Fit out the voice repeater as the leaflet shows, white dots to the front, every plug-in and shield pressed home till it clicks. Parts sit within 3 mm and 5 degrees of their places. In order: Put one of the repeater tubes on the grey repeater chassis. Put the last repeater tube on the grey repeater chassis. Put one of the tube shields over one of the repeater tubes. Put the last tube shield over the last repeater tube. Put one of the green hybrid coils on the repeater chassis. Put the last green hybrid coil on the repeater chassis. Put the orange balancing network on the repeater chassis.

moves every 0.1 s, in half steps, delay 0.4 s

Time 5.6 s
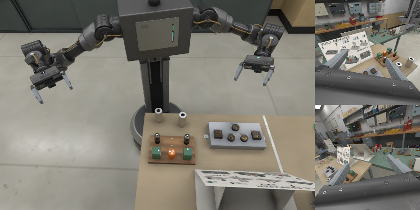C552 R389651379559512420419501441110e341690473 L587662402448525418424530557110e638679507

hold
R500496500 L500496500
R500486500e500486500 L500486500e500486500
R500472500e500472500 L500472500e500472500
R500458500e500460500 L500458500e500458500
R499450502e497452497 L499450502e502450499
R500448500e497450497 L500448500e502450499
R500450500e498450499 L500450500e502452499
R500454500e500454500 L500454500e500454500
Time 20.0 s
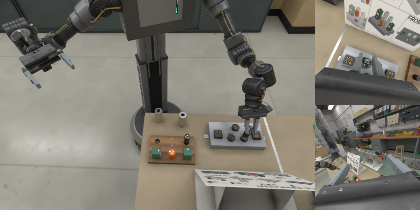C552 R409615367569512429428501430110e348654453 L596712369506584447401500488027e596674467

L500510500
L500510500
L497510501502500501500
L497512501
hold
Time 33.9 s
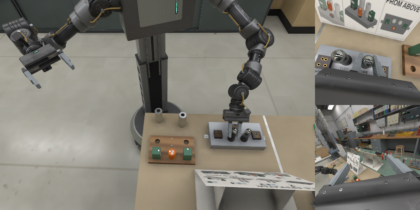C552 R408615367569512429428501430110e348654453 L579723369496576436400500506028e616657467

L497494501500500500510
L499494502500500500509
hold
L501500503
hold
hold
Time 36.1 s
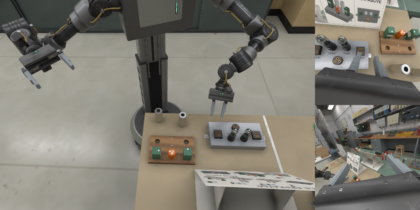C552 R408615367569512429428501430110e348654453 L557709391483576438403500526037e621654473

L387510542502524501500
L385512541502524501500
L388514540500524500500
L394516536500524500500
L404516531500522500500
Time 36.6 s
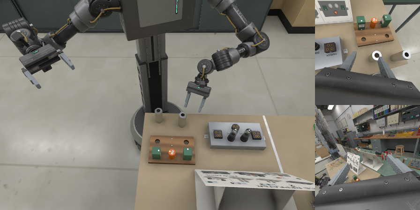C552 R408615367569512429428501430110e348654453 L528710403471576443411501546064e610662466

L423514524500516500500
L443512517500512500500
L469506507
L490502502
hold
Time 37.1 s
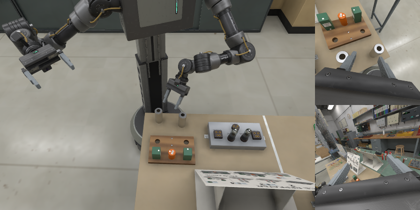C552 R408615367569512429428501430110e348654453 L501714412460577450423501564064e593670458

hold
hold
L494514493
L486528486
L477544477
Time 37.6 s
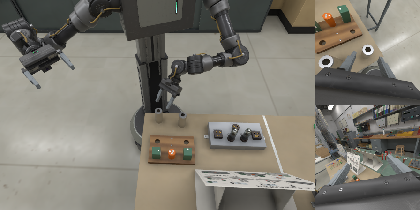C552 R408615367569512429428501430110e348654453 L493715415457577452426501567064e588672457

L475550472
L475548472499502502500
L478542475
L484530482
L489520489
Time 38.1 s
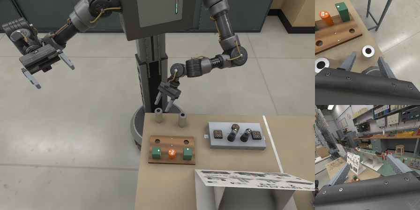C552 R408615367569512429428501430110e348654453 L490720412457577453426500567064e586674458

L496508494
hold
hold
L500500500500498500460
L500500500500498500460
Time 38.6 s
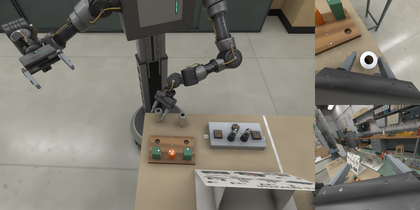C552 R408615367569512429428501430110e348654453 L485730407456577453427500568064e580676458

L500500500500500500460
L500500500500500500460
L500500500500500500460
L500500500500500500490
L500500500500500500490
L500500500500500500490
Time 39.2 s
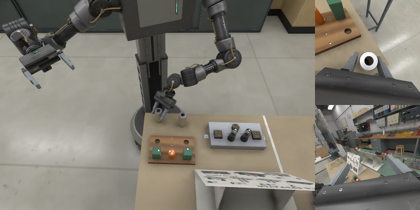C552 R408615367569512429428501430110e348654453 L485730406457577453426500568045e580676458

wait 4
L500480500
L503458499500498500500
L513428495500492500500
L525414491500486500500
L546406483500484500500
L565410475501482498500
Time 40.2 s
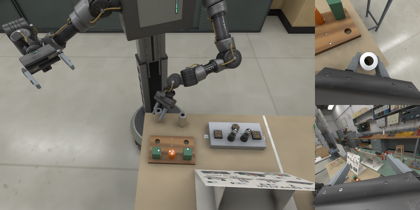C552 R408615367569512429428501430110e348654453 L485729406457577453426500568041e580676458

L582422469501482498500
L592434467501482498500
L601448466503482499500e562440482
L606454464502482501500e574426488
L609462463500482500500e580432501
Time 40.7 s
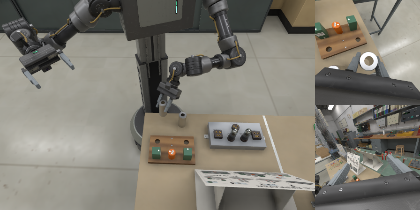C552 R408615367570512429429501430110e348654453 L494709403461576448420500559041e583670452

L611468462500482500500
L611474464500482500500
L611478462500482500500
L611484464500482500500
L611486462500482500500
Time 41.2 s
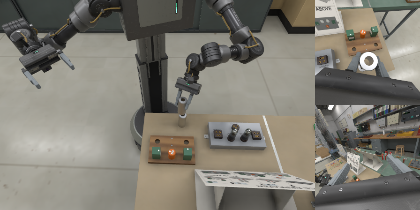C552 R408615367570512429429501430110e348654453 L518695395470576443411500546041e599654448

L611490462500482500500
L614492461498480499500
L613496463498482499500
L613498463500482500500
L613502463500482500500
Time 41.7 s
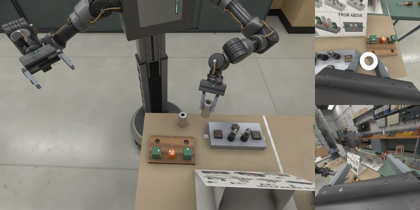C552 R408615367570512429429501430110e348654453 L546690385479577439405499532041e615647457

L608506465500482500500
L600510468498484499500
L586512471498486499500
L563514479499488497500
L542514487500492500500
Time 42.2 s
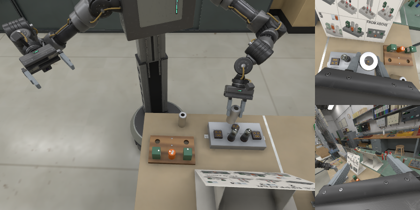C552 R408615367569512429428501430110e348654453 L575689375489577437401499516041e624643466

L519510495500496500500
hold
hold
hold
hold
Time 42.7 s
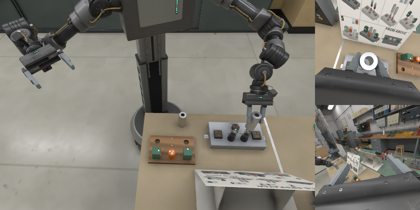C552 R409615367569512429428501430110e348654453 L594692369496577436400500505041e626642469

L498512499
L498522499
L499532502
L502536501
L500544500
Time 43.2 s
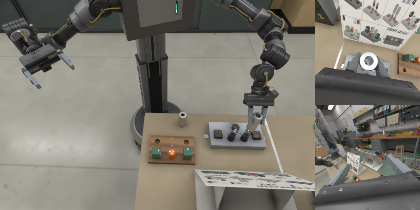C552 R408615367569512429428501430110e348654453 L595693369497576436400500505041e626642469

L500550500
L500550500
L499550502
L499544502
L499538502
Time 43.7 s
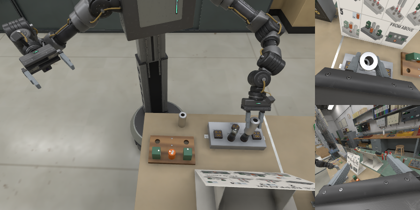C552 R408615367569512429428501430110e348654453 L595703369497577436400500505041e625646470

L500530500
L500524500
L502520501
L502518501
L500516500
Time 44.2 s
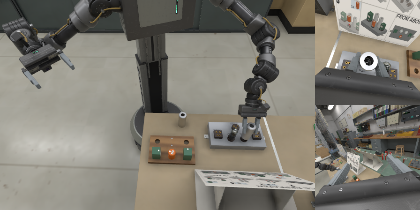C552 R408615367569512429428501430110e348654453 L595714369497576436400500505041e622651471

L500514500
L500508500
hold
hold
hold
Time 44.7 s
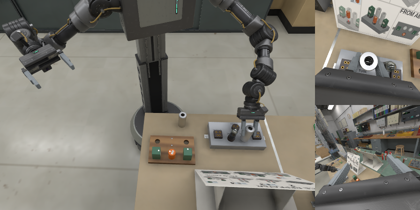C552 R408615367569512429428501430110e348654453 L595719369497577436400500505041e621654472

L501508498
L499516497
L500518496
L500524496
hold
L500524496
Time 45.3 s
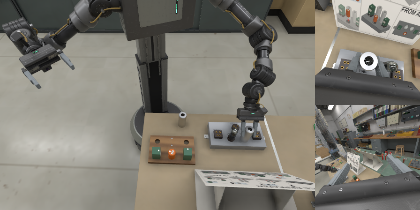C552 R408615367570512429429501430110e348654453 L595720368497576436400500505041e620654472

hold
hold
L499514497
L500504500
L499500502
L499496502
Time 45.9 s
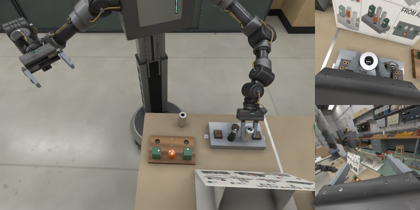C552 R408615368570512429429501430110e348654453 L595720368497576435400500504041e620655471

L499494502
hold
hold
L499494502500500500510
hold
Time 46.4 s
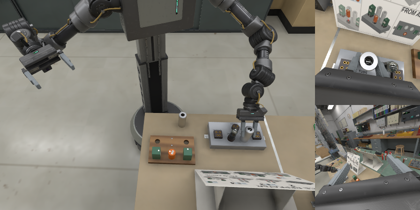C552 R409615367569512429428501430110e348654453 L595720368497576435400500504041e620655472

hold
hold
L499502502
hold
hold
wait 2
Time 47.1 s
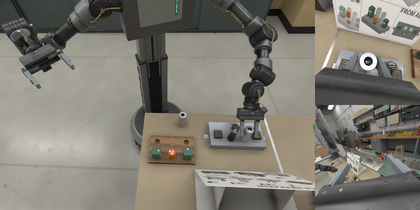C552 R408615367569512429428501430110e348654453 L595719369497576435400500504050e620654472

L499482517
L499464534
L492448551
L474444561500498500500
L447456564502496501500
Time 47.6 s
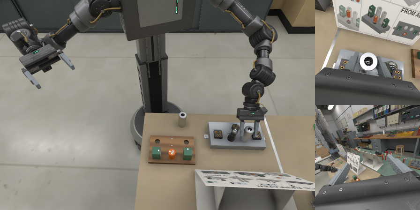C552 R408615367569512429428501430110e348654453 L595720369497576435400500504050e620654472

L419476559502494501500
L403492550503494499500
L398498546503494499513
L397502544502494501500
L399506544502494501500
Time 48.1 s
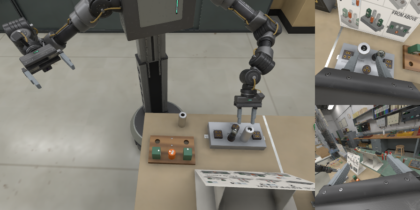C552 R409615367570512429429501430110e348654453 L590708381498576435400500503050e627651479

L397510544504494500500
L399510540503494499500e427520420
L416508530502494501500e433500418
L432508522e441478414
L440508518e443434394
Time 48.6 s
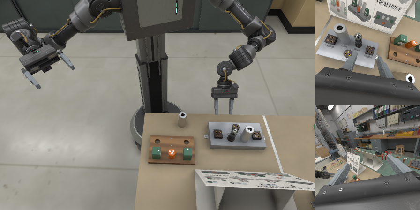C552 R408615367569512429428501430110e348654453 L565707393502577436400500497064e619657473

L442510519503498499500e431390365
L444510520503496499500e399360353
L439512522503494499500e357368364
L434514522503494497500e331392392
L428516522503494497500e321424425
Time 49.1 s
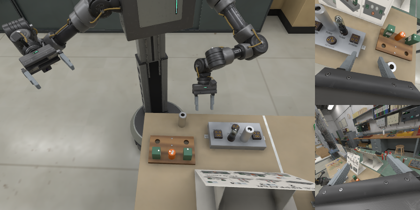C552 R408615367569512429428501430110e348654453 L544709401503578437400499494063e604655453

L428518522503494497500e328448454
L440516518503494499500e366470478
L458512513e408482492
L481508505e458492497
L495504502
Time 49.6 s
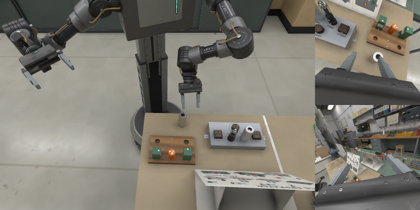C552 R408615367569512429428501430110e348654453 L528713407506578438400499490063e570627423

hold
hold
L502512490
L502528479
L505544467
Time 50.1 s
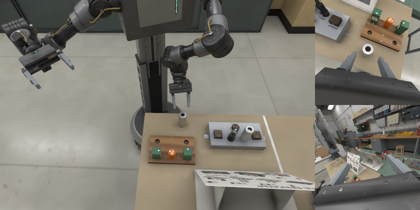C552 R408615367569512429428501430110e348654453 L519715409508579439401500488063e549623421

L505550463e553544514
L507548462e559552520
L507542468e554548521
L505530478e535530515
L502520486e521520511
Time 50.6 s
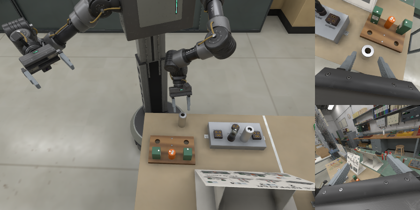C552 R408615367569512429428501430110e348654453 L519720406508579439401500487063e554626421

L499510491500500500500e514510504
hold
L500500500
L502500501500500500460
L502500501500500500460
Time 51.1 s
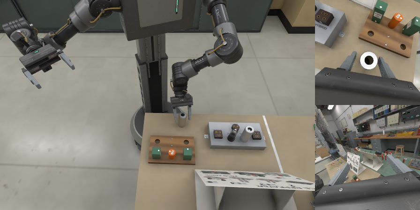C552 R409615367569512429428501430110e348654453 L520730398508579439401500487063e564636425

L500500500500500500460
hold
L500500500500500500460
L500500500499500502490
L500500500499500502490
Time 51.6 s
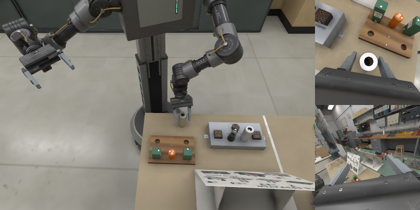C552 R408615367569512429428501430110e348654453 L520731398508579439401500487055e565637425

L500500500500500500490
hold
hold
hold
hold
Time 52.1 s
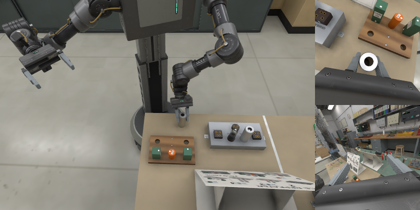C552 R408615367569512429428501430110e348654453 L520731398508579439401500487040e565637425

L502482501
L507462499500496500500
L524438489500488500500
L543426481500480500500e502444486
L559420473500474500500e493404475
L569420470500472500500e486378477
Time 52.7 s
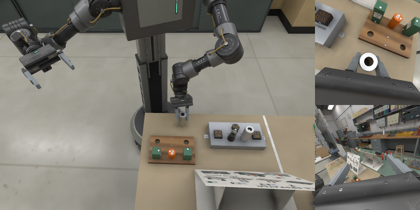C552 R408615367569512429428501430110e348654453 L520728398508579439401500487040e565636425

L579424466501470498500e499384487
L585432464501470498500e524412499
L590440462501470498500
L595444460500472500500
L598452459500472500500
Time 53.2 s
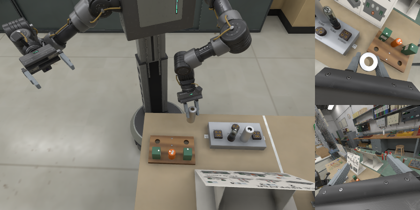C552 R408615367569512429428501430110e348654453 L533710392519579441405499469040e566619421

L598460459500472500500
L598470459500472500500
L596478458500472500500
L588488461500476500500
L580496464500478500500
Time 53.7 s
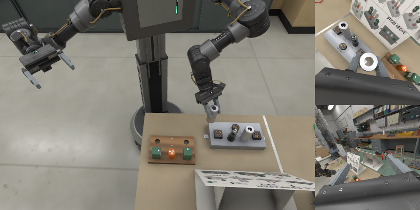C552 R409615367570512429429501430110e348654453 L556696382533579448416500446040e577602423

L561506474498484499500
L539508484498490499500
L518506493500494500500
L505502498500498500500
L500500500
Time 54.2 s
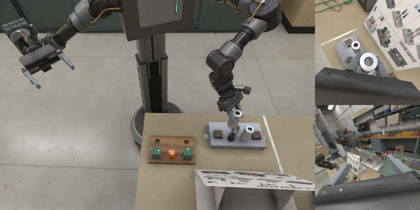C552 R408615367569512429428501430110e348654453 L578692372543579457430500429040e588599427

hold
hold
L501510503
L499522502
L499534502
L500536500
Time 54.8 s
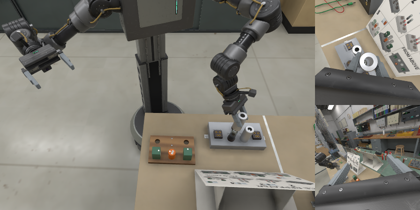C552 R408615367569512429428501430110e348654453 L582693371545579458432500427040e590601427

L502544501
L500550500
L500552500
L498548499
L499544502e500542504
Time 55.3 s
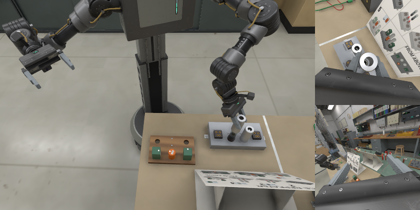C552 R408615367569512429428501430110e348654453 L582699371545579458432500426040e589605427

L499538502e503546508
L502532501
L502524501
L500520500
L497516501
